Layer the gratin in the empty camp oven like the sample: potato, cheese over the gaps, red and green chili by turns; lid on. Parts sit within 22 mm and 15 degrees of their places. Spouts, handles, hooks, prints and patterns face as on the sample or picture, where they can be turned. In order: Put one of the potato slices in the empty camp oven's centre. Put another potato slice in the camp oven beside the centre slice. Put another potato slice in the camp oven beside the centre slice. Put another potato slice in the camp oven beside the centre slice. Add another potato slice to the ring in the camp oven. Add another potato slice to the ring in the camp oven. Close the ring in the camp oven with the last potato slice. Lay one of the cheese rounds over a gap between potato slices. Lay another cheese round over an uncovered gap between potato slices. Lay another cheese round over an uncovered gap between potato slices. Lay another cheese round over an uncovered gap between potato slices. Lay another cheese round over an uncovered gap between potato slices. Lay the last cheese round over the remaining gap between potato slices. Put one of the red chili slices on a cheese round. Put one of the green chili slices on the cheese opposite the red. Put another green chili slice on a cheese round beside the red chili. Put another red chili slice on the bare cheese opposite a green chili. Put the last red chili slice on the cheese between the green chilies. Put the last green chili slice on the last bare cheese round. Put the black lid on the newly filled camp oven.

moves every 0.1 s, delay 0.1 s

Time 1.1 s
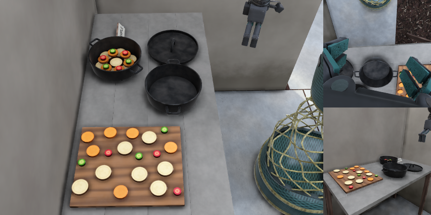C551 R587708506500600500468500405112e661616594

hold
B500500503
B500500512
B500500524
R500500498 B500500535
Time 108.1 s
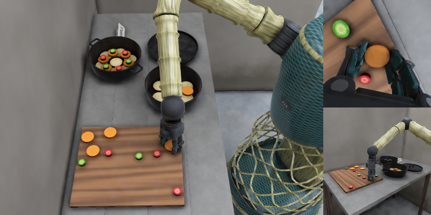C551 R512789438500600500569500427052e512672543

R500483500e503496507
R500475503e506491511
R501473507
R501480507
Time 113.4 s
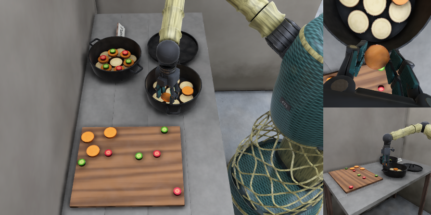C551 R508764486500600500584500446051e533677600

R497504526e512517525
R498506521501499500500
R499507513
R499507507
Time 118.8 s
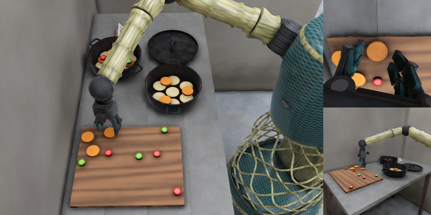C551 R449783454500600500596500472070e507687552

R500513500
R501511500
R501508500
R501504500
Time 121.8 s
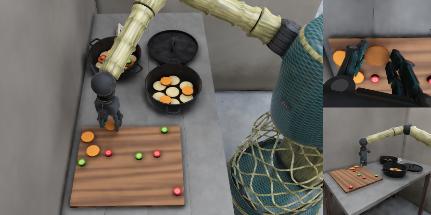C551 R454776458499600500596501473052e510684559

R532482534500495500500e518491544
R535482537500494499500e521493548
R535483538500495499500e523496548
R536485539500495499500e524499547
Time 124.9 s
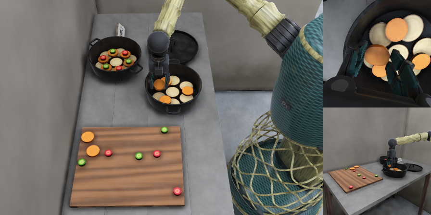C551 R499780510500600500600500498052e542700620

R501512500
R501508499
R500504499
R500501500
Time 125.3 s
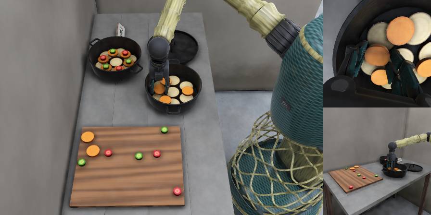C551 R499784510500600500600500498052e541700620

hold
hold
R500499499500500500504
hold
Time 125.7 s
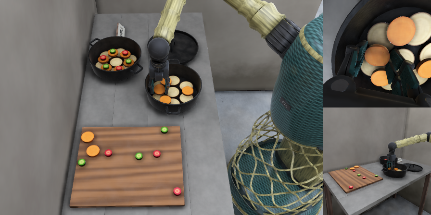C551 R499784511500600500600500498052e541700620

hold
R501500500
hold
hold
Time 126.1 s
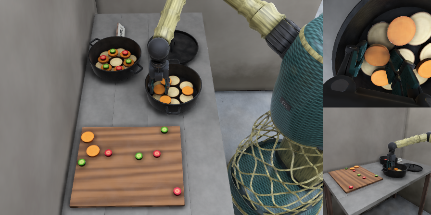C551 R499784510500600500600500498056e541700620

R500498499
R500489499
R500478499
R497465496
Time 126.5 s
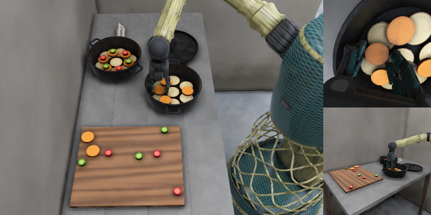C551 R499781510500600500600500498056e542699620

R493458490e499484495
R483465478500501500500e487478480
R473478467e476472465
R467491461500501500500e471472456
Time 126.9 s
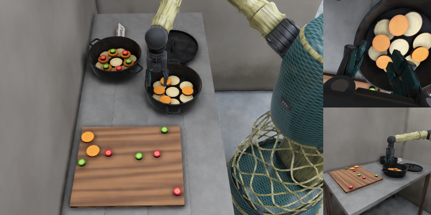C551 R494766504500600499600500497056e537690612

R466497459500502500500e471478454
R466501460e472483453
R466503459500502501500e473488453
R466506459500502501500e474492453
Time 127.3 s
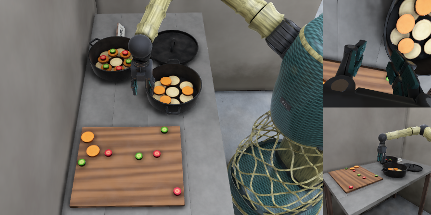C551 R479765486501600500600499495056e525681591

R467508460499502501500e476496454
R466510460499502501500e478498454
R466512460e478503453
R466513460500501501500e479507453
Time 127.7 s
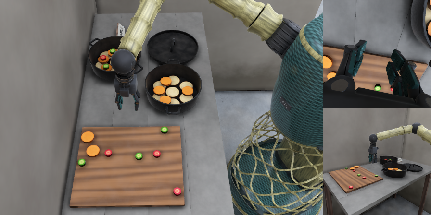C551 R463769466501600500600499492056e515681570

R467513460500502501500e481508453
R468513462e483511454
R468513463500502501500
R471512466
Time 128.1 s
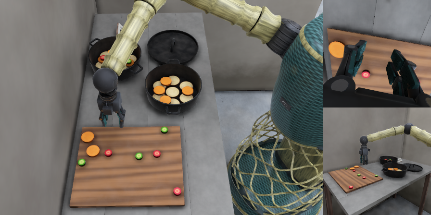C551 R449775449501600501599499489056e507685549

R474510469499501502500
R478509474499501502500e492513469
R480508478e493514472
R483507482500501501500e495511476
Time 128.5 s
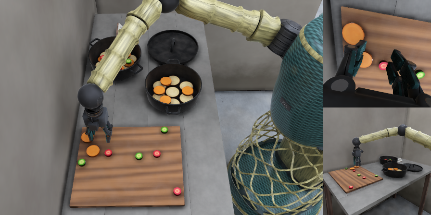C551 R440778438500600500599500488056e504690534

R486505484
R489503488
R493503491
R496502495
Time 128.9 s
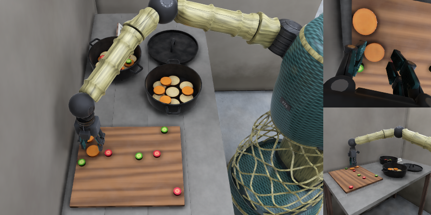C551 R435780432500600500599500487056e503693526

hold
hold
hold
hold
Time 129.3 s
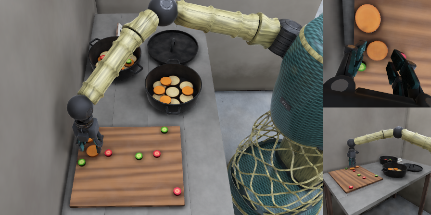C551 R434780431500600500599500487056e503693525

R500506500500501500505
R500512500
R500514500
R500513500
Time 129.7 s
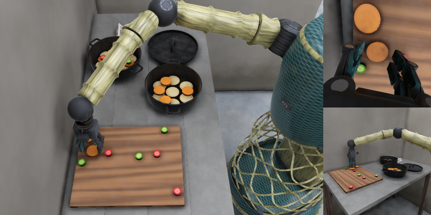C551 R434785431500600500599500486061e502695525

R501511500
R501509500e498507501
hold
hold
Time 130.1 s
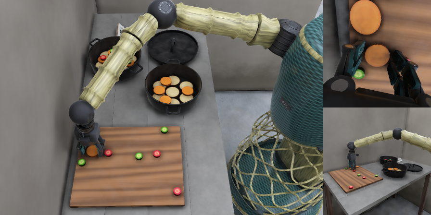C551 R434788431500600500599500487061e502697525

hold
hold
R500500500500500500490
R500500500
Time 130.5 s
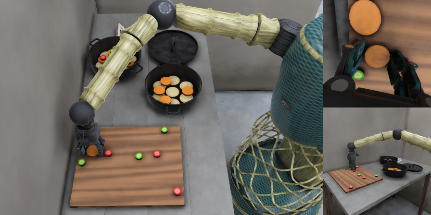C551 R434788431500600500599500487060e502697525

hold
hold
R501498499
R501488500
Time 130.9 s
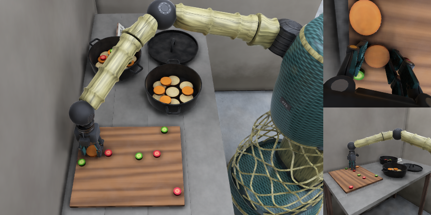C551 R434788431500600500599500487051e502697525

R501478501
R504473503
R506476505
R504485504e502494508
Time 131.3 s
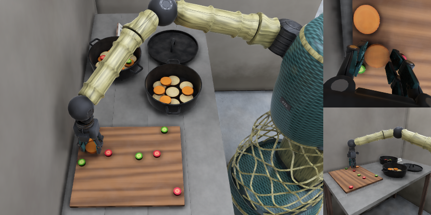C551 R435778432499600500599501487051e503691528

hold
hold
hold
hold
